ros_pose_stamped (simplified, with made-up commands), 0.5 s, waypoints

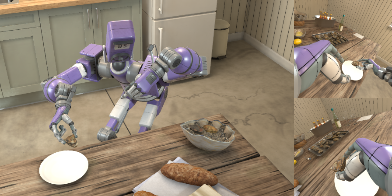R 774 86 143, 30 76 -58, 93 -36 2, 24, tips 15 22 124, 15 77 125, 6 45 62, -10 43 56. L 614 263 312, 15 -74 -66, -98 -19 0, 27, tips 15 -17 124, 15 -76 126, 7 -43 74, -10 -40 66. Camera 1725 848 1099, -77 -34 -54, -41 91 0
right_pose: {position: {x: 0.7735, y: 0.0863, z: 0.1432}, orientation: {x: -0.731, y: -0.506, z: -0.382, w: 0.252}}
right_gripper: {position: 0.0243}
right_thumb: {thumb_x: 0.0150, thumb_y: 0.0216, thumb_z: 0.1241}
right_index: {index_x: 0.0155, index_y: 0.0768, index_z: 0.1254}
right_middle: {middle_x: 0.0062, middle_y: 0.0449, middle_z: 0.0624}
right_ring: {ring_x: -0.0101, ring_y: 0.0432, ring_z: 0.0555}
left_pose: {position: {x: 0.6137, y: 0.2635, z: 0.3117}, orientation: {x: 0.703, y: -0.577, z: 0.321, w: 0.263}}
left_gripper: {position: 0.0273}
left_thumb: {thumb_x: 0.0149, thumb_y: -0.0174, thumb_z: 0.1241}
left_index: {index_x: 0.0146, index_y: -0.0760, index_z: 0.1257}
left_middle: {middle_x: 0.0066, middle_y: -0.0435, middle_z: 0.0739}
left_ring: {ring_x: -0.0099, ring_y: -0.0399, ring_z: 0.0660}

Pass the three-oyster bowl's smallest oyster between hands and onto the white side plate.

right_pose: {position: {x: 0.8092, y: 0.0589, z: 0.0610}, orientation: {x: -0.781, y: -0.421, z: -0.407, w: 0.218}}
right_gripper: {position: 0.0091}
right_thumb: {thumb_x: 0.0162, thumb_y: 0.0350, thumb_z: 0.1213}
right_index: {index_x: 0.0168, index_y: 0.0621, index_z: 0.1230}
right_ring: {ring_x: -0.0100, ring_y: 0.0432, ring_z: 0.0554}
left_pose: {position: {x: 0.5998, y: 0.2730, z: 0.3175}, orientation: {x: 0.703, y: -0.578, z: 0.319, w: 0.264}}
left_gripper: {position: 0.0274}
left_thumb: {thumb_x: 0.0148, thumb_y: -0.0169, thumb_z: 0.1242}
left_index: {index_x: 0.0147, index_y: -0.0763, index_z: 0.1257}
left_middle: {middle_x: 0.0066, middle_y: -0.0435, middle_z: 0.0741}
left_ring: {ring_x: -0.0104, ring_y: -0.0397, ring_z: 0.0653}
